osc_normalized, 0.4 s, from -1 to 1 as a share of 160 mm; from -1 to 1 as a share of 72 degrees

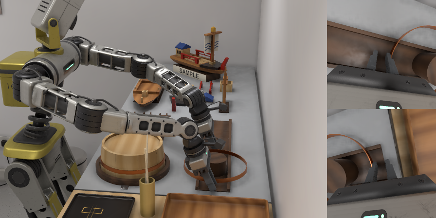R 648 -263 21, 41 3 -91, 1 -100 -3, 24. L 645 -4 21, 41 -2 -91, 3 -100 3, 23. Base. Camera 705 -1605 811, -14 92 -37, 99 15 -1

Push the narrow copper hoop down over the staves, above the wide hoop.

[-0.059, -0.002, 0.181, 0.000, 0.000, 0.000, 0.55, -0.060, -0.003, 0.188, 0.000, 0.000, 0.000, 0.55, 0.000, 0.000, 0.000]
